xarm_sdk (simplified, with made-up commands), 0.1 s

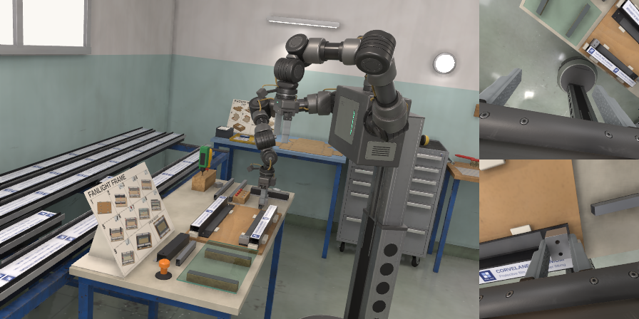R 400 -161 896, 0 0 -100, -38 -92 0, 29. L 488 369 1309, 0 0 -100, 0 -100 0, 110. Base. Camera 834 1790 1593, -15 -96 -25, -99 13 11
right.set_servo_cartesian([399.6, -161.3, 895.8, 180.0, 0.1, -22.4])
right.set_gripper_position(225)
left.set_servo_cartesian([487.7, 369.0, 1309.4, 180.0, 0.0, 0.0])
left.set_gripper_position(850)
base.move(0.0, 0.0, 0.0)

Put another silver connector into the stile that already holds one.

right.set_servo_cartesian([400.1, -161.2, 877.3, 180.3, -0.1, -22.4])
right.set_gripper_position(0)
left.set_servo_cartesian([487.3, 367.8, 1310.0, 180.0, 0.0, 0.0])
base.move(-0.1, 0.0, 0.0)
